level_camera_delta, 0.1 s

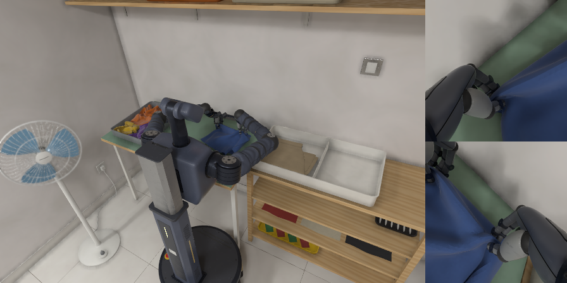R 95 1048 1482, -5 100 2, 32 0 95, 2, tips 16 35 124, 22 51 125, 5 52 125, -13 47 121, -27 49 109. L -50 1079 1613, 3 100 -2, -60 0 -80, 4, tips 17 -37 124, 21 -57 126, 4 -55 126, -13 -51 122, -27 -51 109. Base. Camera 1880, -6 60 80, 100 9 0

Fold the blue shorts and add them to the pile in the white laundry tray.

R498503499500502499498t500514495i499493497m500496498r500501500l500500500 L500500500500500500496t500485495i499510496m501504498r500501499l500500500 B500500500
